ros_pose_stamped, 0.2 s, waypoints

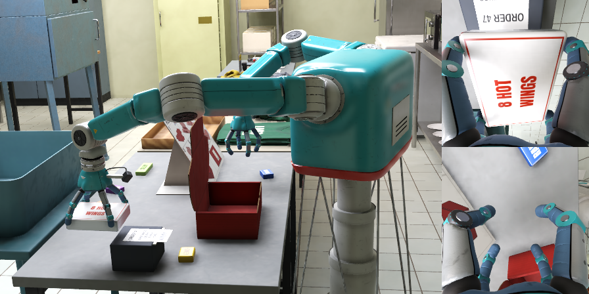R 434 -134 131, -1 0 -100, -71 70 1, 74, tips 0 -44 123, 44 0 123, 0 44 123, -44 0 123. L 507 538 137, 1 0 -100, -90 44 -1, 126, tips 0 78 119, 79 0 118, 0 -78 119, -80 0 119. Base. Camera -487 1608 714, 48 -83 -28, -87 -49 -4
right_pose: {position: {x: 0.4337, y: -0.1338, z: 0.1307}, orientation: {x: 0.385, y: -0.923, z: -0.001, w: 0.003}}
right_gripper: {position: 0.0743}
right_thumb: {thumb_x: 0.0000, thumb_y: -0.0440, thumb_z: 0.1227}
right_index: {index_x: 0.0440, index_y: 0.0000, index_z: 0.1234}
right_middle: {middle_x: 0.0000, middle_y: 0.0438, middle_z: 0.1227}
right_ring: {ring_x: -0.0438, ring_y: 0.0000, ring_z: 0.1230}
left_pose: {position: {x: 0.5066, y: 0.5381, z: 0.1369}, orientation: {x: -0.527, y: 0.850, z: -0.002, w: 0.004}}
left_gripper: {position: 0.1261}
left_thumb: {thumb_x: 0.0000, thumb_y: 0.0783, thumb_z: 0.1191}
left_index: {index_x: 0.0791, index_y: 0.0000, index_z: 0.1184}
left_middle: {middle_x: 0.0000, middle_y: -0.0777, middle_z: 0.1192}
left_ring: {ring_x: -0.0797, ring_y: 0.0000, ring_z: 0.1188}
base: {forward: 0.0000, left: 0.0000, turn_left: 0.000}

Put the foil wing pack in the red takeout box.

right_pose: {position: {x: 0.4334, y: -0.1347, z: 0.1309}, orientation: {x: 0.384, y: -0.923, z: -0.002, w: 0.002}}
right_gripper: {position: 0.0750}
right_thumb: {thumb_x: 0.0000, thumb_y: -0.0440, thumb_z: 0.1224}
right_index: {index_x: 0.0447, index_y: 0.0000, index_z: 0.1233}
right_middle: {middle_x: 0.0000, middle_y: 0.0441, middle_z: 0.1228}
right_ring: {ring_x: -0.0441, ring_y: 0.0000, ring_z: 0.1228}
left_pose: {position: {x: 0.5056, y: 0.5365, z: 0.1391}, orientation: {x: -0.526, y: 0.850, z: -0.002, w: 0.004}}
left_thumb: {thumb_x: -0.0010, thumb_y: 0.0706, thumb_z: 0.1223}
left_index: {index_x: 0.0670, index_y: 0.0020, index_z: 0.1236}
left_middle: {middle_x: -0.0020, middle_y: -0.0646, middle_z: 0.1242}
left_ring: {ring_x: -0.0616, ring_y: 0.0020, ring_z: 0.1248}
base: {forward: -0.0252, left: -0.0011, turn_left: 0.046}
